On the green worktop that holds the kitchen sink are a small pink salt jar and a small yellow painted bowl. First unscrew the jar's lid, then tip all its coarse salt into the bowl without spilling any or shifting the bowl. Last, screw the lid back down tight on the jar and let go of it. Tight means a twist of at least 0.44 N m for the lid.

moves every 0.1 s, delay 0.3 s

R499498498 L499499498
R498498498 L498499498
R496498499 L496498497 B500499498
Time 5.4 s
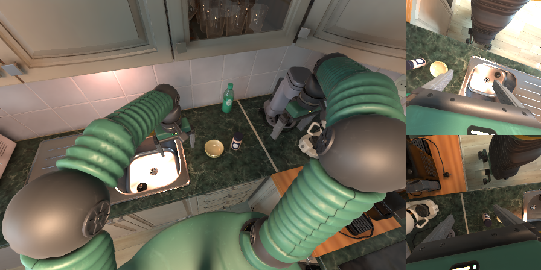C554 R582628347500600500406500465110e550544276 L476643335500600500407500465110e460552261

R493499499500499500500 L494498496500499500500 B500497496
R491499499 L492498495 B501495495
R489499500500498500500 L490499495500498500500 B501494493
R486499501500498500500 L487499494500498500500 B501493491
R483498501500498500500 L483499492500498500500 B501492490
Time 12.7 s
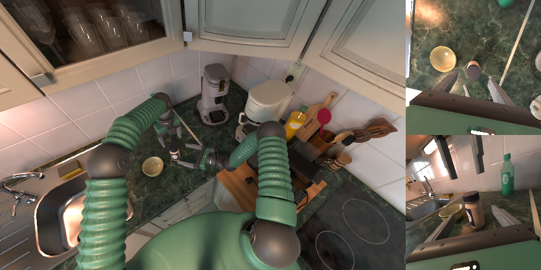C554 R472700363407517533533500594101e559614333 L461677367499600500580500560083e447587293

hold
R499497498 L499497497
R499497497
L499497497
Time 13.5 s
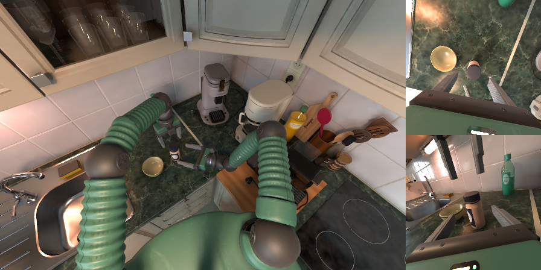C554 R472700363407517533533500594101e559614333 L461676367499600500580500560083e447586292

R477507508e480513504 L500522499
R470510511500500500489e476516504 L499529499500500500494
R468509512 L499530499
R472507510500500499494 L500526499500501500496
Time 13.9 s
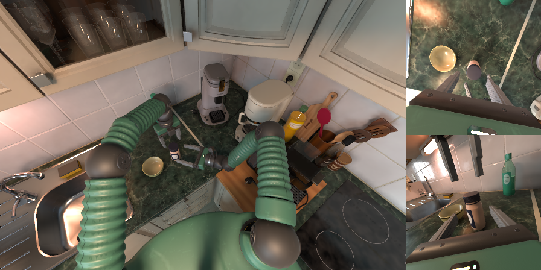C554 R469700364407517533533500594085e557615334 L461679367500600500580500560073e446587293

R482503506 L501515499
R491501502 L500508497
R496499499
L500500498
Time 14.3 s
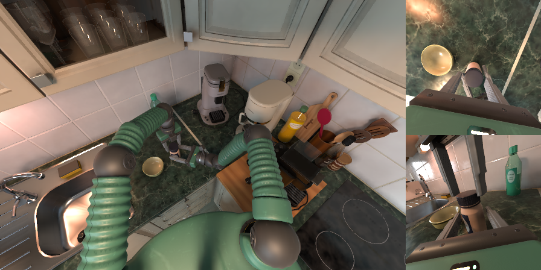C555 R457705369407517532533500595068e549621335 L461691367500600499580500560064e447594295

hold
R500498499500500500460 L499499498500500500460
R500498499500500500460 L499498498500500500460
R500498499500500500460 L499498498500500499460
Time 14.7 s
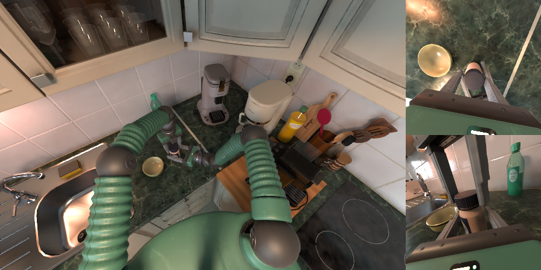C554 R455706370407518532533500595068e547622335 L461694367500600500580500559064e447595296

R499499499501500500490 L500498498500500499490
R499499499501500500490 L499498498500500500490
R500499498500500500490 L500498498500500500490
hold
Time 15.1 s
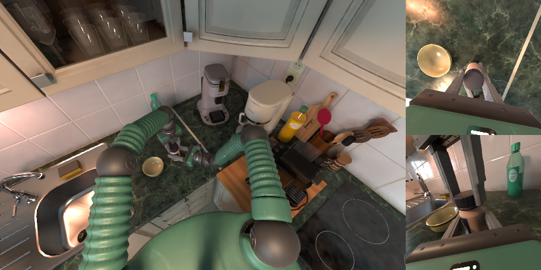C555 R455706370407518532533500595052e547622335 L461694367501600500580500559050e447595296

hold
hold
hold
L499498498500492500500
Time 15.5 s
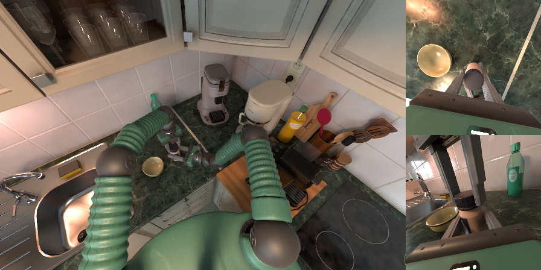C554 R455706370407518532533500594052e547622335 L461694367500600500580500559050e447595296

L499498498500483500500
L500498498500473500500
L500498499500465500500
R499499499 L500498499500456500500
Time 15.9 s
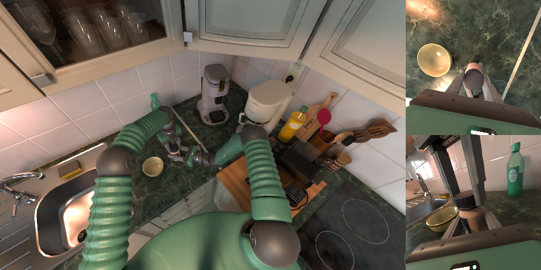C554 R455706370407518532533500595052e547622335 L461694367500600500578500563050e447595296

L499498499500451500500
L499498499500448500500
L499497499500448500500
L499497499500448500500
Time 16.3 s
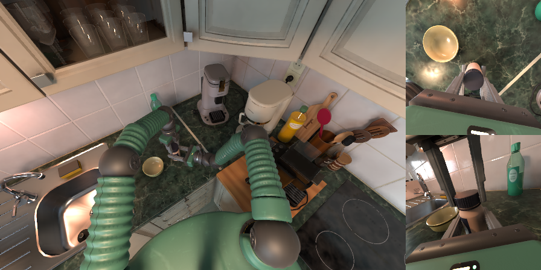C554 R455706370407518532533500595052e547622335 L461694367501600500539500592050e449594296

L499497499500448500500
L499497498499447500500
L499497498499447500500
L499497498500448501500
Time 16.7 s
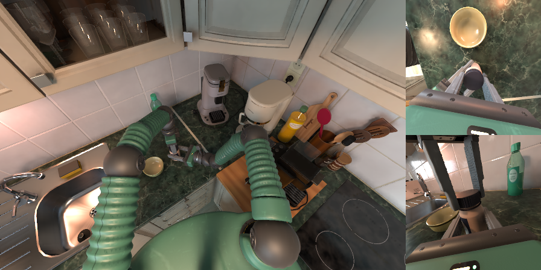C554 R455706370407518532533500595052e547622335 L461694368501600500466500594050e453594296

L499497498500448501500
L499497498499448500500
L499497498499448500500
R500499499501500500500 L499497498500447500500
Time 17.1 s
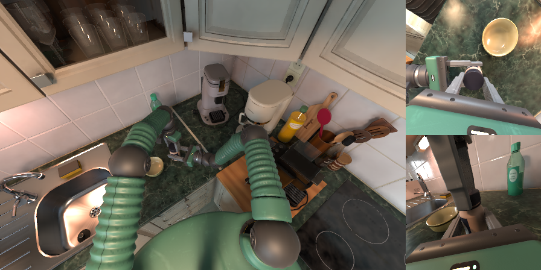C555 R455706370407517532533500595052e547622335 L461694368501600500410501544050e456593295

L499497498500447500500e502504502
L499497497499448500500
L499497497499448500500e497504501
L499497497499447500500
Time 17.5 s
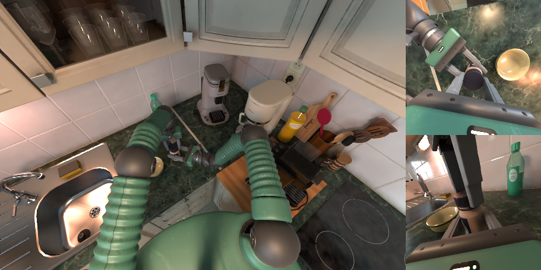C555 R455706370407517532533500594052e547622335 L461694368501600500405501470050e460593295

L499497497499447500500e497504502
L499497497499448500500
L499497497500448499500e499502502
L500497497500447499500e499502502
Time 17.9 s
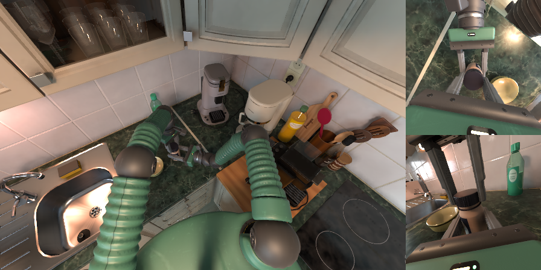C555 R455705370407517532533501594052e547621335 L461693368500600500452500412050e460593295

L500497498499449500500e497505502
L500497498499455500500
L499497498500463499500
L499495498500475499500e499501501
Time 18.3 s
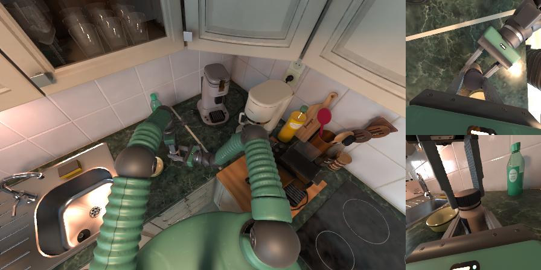C554 R455705370407518532533500595052e547621335 L461693367500600500526500403050e460592295

L500494498500486500500e496501501
L499495498500494500500
R499499499 L499497498
hold
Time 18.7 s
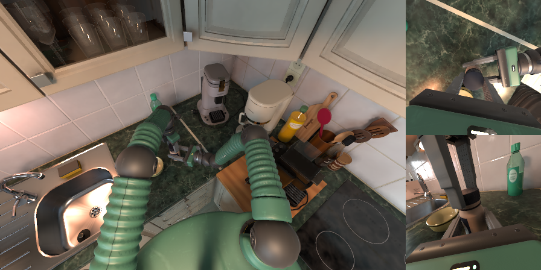C554 R455705370407517532533500594052e547622335 L461693367501600500571499430050e460593295

hold
hold
L499490499
L499480498
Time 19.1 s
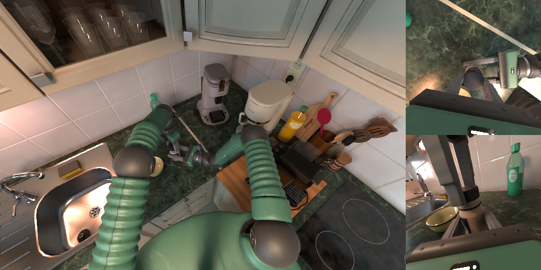C554 R455705370407517532533500594052e547622335 L461691367501600500575499434050e459592295

L497466495
R499498499 L495455490
R499495499 L491450485
R497490499503500499500 L488452479
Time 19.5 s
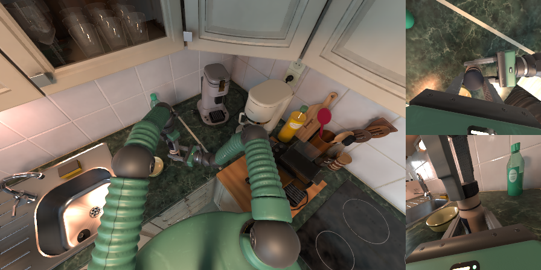C554 R455705370407517532533500595052e547622335 L461688367501600500575500434050e459590294

R491480499509498497500 L485460474
R484473500516496494500 L485469471
R476475501522495492500 L488481477
R471481501527493491500 L492491485
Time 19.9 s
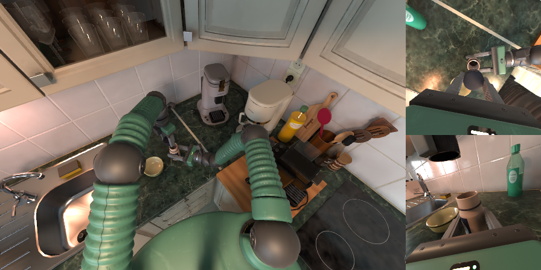C555 R455704370407517533533499594052e547620335 L458669362501600501575500434050e458576286

R470488501529493491500 L495498493
R471492501529492491500
R474495500528492492500
R478496498527492492500
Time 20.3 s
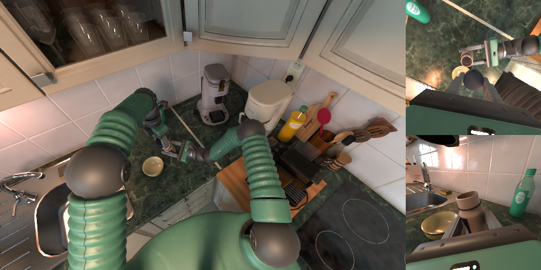C554 R446695371406518531524467591052e541613335 L453660354501600500575500434050e457566279

R483498497522494494500
R487498498517495495500
R493498498511497497500
R497498499
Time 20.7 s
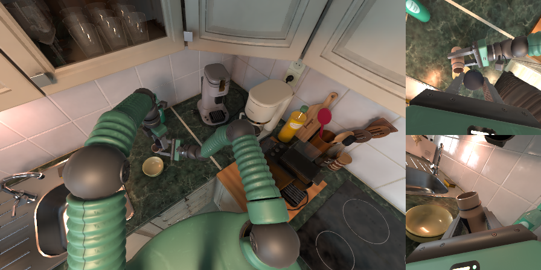C555 R435693371405517527508431572052e532612334 L453661353501600500575499434050e457566279

R499499499502499500500
hold
R500498498
hold
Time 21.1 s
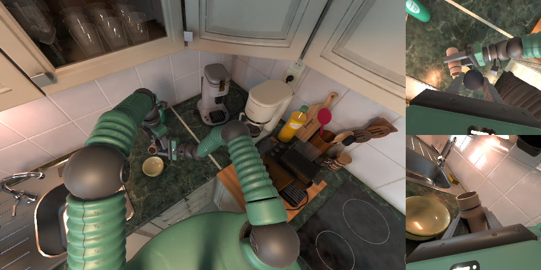C554 R432693371405517525501420560052e529613333 L453661353501600500575499434050e457566279

hold
hold
hold
R497499498505499499500
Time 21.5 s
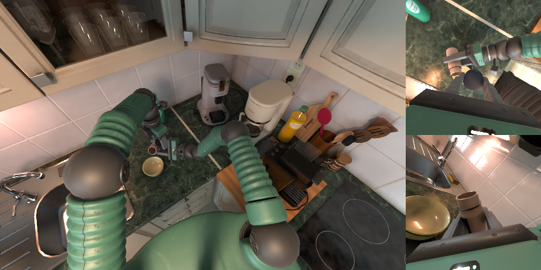C554 R431693371404517524501419559052e528613333 L453661353501600500575499434050e457566279

R493499498512497497500
R489501497522494495500e484503496
R487502495529492494500
R487503493532492494500
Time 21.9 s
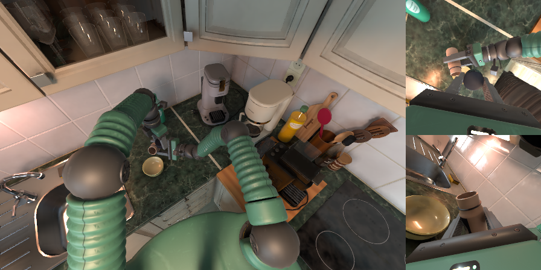C554 R431693371404517524500418557052e528613333 L453661353501600500575499434050e457566279

R490503493533493495500
R493501493531494495500
R496499493529495496500
R497499492526496496500
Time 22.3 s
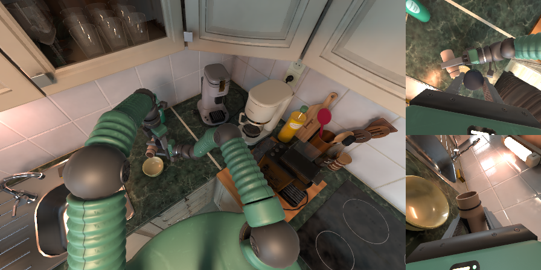C554 R426695370403515521489403522052e522615331 L453661353501600500575499434050e457566279

R497499491525497496500
R497498490524497496500
R497498489524497496500
R497498489523497497500
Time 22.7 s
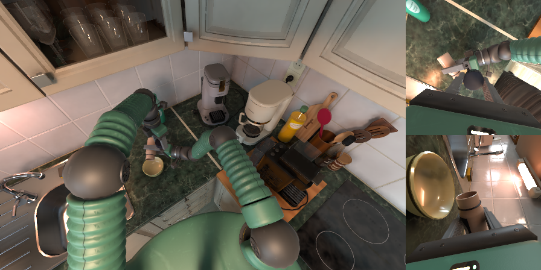C554 R424696367403513519483404479052e518617330 L453661353501600500575499434050e457566279

R497498489523497497500
R497497488523497496500e488498495
R497498488524498496500
R497498487524498496500
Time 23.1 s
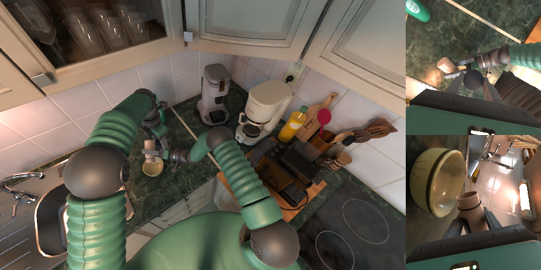C554 R423696363403512519480418447052e515617329 L453661353501600500575499434050e457566279

R497498487523498496500
R497498488520498496500
R498498490517498497500
R499498493512498498500
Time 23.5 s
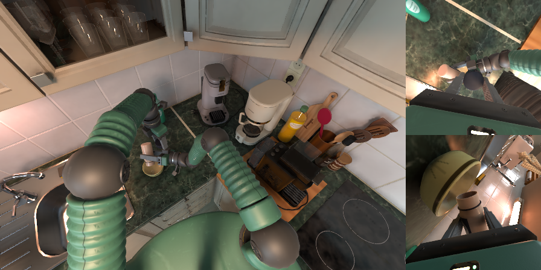C554 R422695359402510519478442422052e511615327 L453661353501600500575499434050e457566279

R500499496506499498500
R500499498502500499500
hold
hold
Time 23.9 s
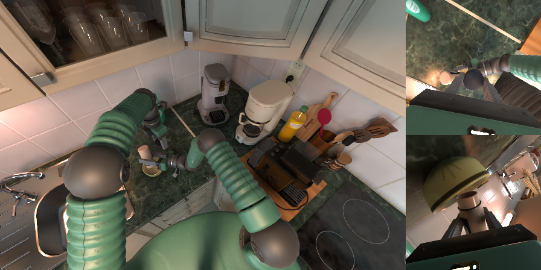C554 R421695355402510519479464409052e508614326 L453661353501600500575499434050e457566279

R500498501496500501500
R501498504490501502500
R503498511477503504500
R505498517466504507500
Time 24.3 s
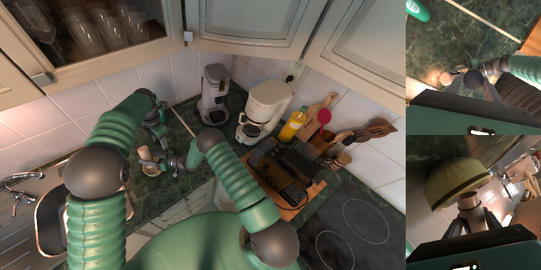C554 R421695355402511519478466409052e508614325 L453661353501600500575499434050e457566279

R506499519458504508500
R507499519456505508500
R507498518455506507500
R506498515454506507500e512501504
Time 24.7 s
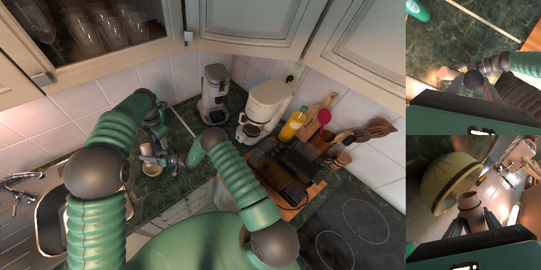C554 R422695359402511519478439424052e512615328 L453661353501600500575499434050e457566279

R507497511454507507500
R508495508455508507500
R512493507455510508500
R517493505455511509500
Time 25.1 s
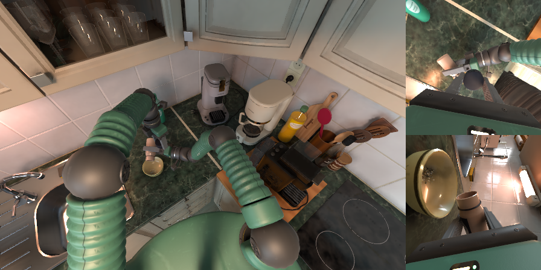C554 R424695367403513519483404479052e518616330 L453661353501600500575499434050e457566279

R523494503456512510500
R528496501457512510500
R533499500458512512500
R536503498459512513500e530502504
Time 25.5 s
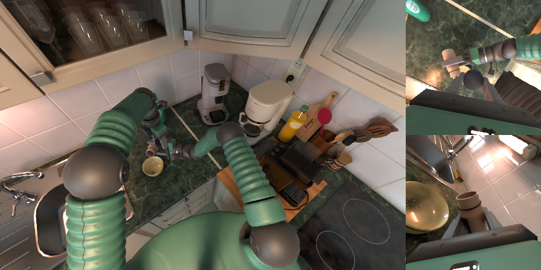C554 R429693371404516523496411544052e526613332 L453660353501600500575499434050e457566279

R539510496460511513500e530507503
R537516495463509512500
R528521496472506510500
R516521497483503507500
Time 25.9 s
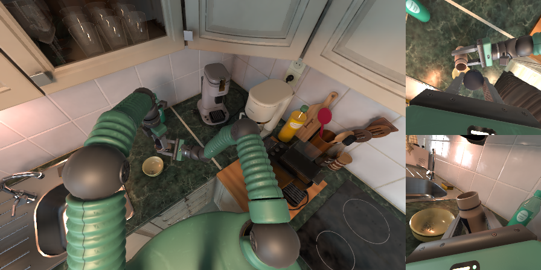C554 R442694371406517530519454587052e538612335 L453660353501600500575499434050e457566279

R507516498492502503500
R502509498496501500500
R500504499
hold
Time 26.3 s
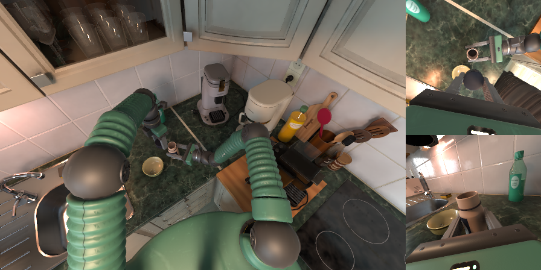C554 R454702370407517532532496595052e547620335 L453661353501600500575499434050e456566279

hold
hold
L501502501
L502507503
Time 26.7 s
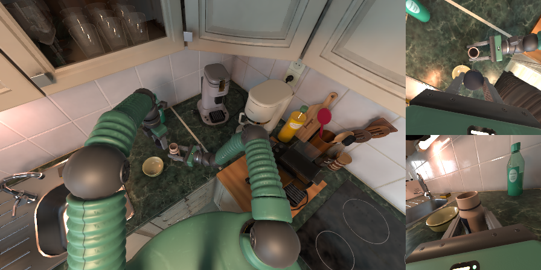C554 R455705370407518532533500595052e548622335 L453661353501600500575499434050e457566279

L505515507502500499500
L507522511503500498500
L507527512504500498500
L506529511506500497500
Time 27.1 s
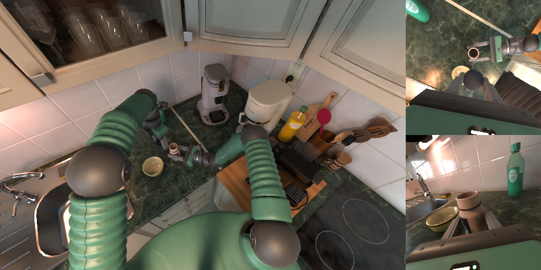C554 R455705370407518532533500595052e548622335 L453662354501600500575499434050e457567280

L506529510507500497500
R499499498 L505528509506500497500
L505525509505500497500
L505522508
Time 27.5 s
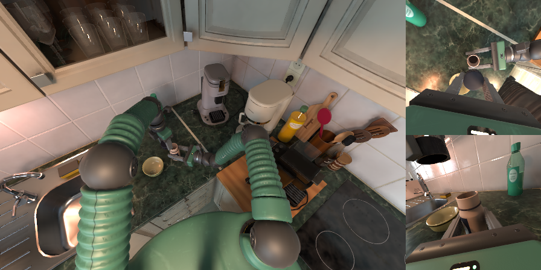C554 R455705370407518532533500595052e548622335 L456674359504600505575500434050e457572284

L505517507502500499500
L504513507
L503508505
L502503503
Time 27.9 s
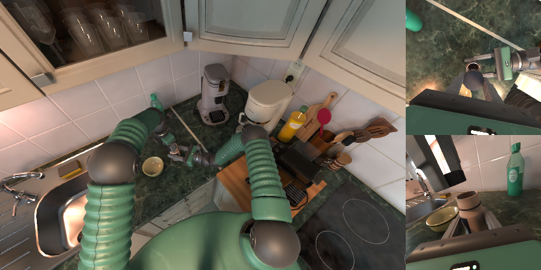C554 R455705370407518532533500595052e548622335 L459685363507599511575502434050e456578288

L502500504500500500500
L502499504498500501500
L501500502495500503500
L500500500493500504500
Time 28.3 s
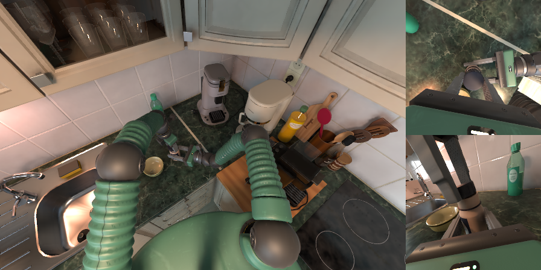C554 R455705370407518532533500595052e548622335 L460690366507599512575502434050e457582290

L500502499494500504500
L500504499495500503500
L499506498
L499507497
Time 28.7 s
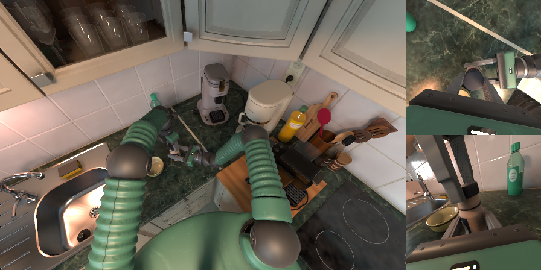C554 R455705370407517532533501594052e548622335 L461690368504600505575500434050e459588293

L499504497500500500500
hold
hold
L500499499500508500500
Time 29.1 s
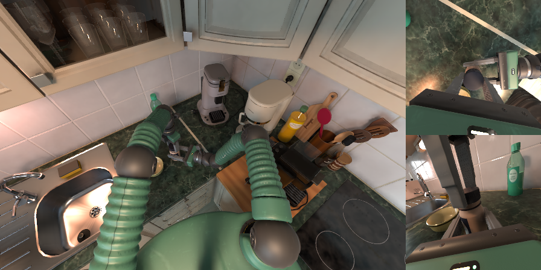C554 R455705370407518532533500595052e547622335 L461693367501600500575499434050e460593295

L500499499500517500500
L500499499500526499500
L499499499500535499500
R499499499 L500499499500544499500
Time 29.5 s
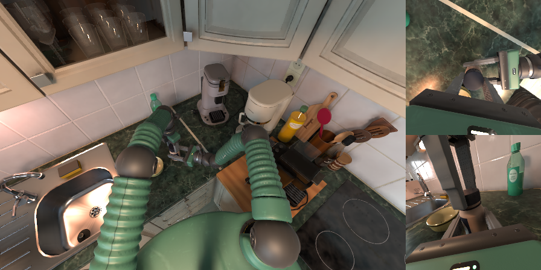C554 R455705370407517532533500595052e548622335 L461693367500600500572500431050e460593295

L500499498500550500500
L500499498500553500500
L500499498500555499500
L500499498499555499500
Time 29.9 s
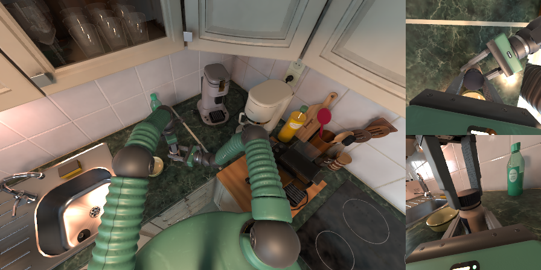C554 R455705370407517532533500595052e548622335 L461693367500600500531500405050e458593295

L500499498500554500500
L500499498500554500500
L500499498500555500500
L500499498499555500500
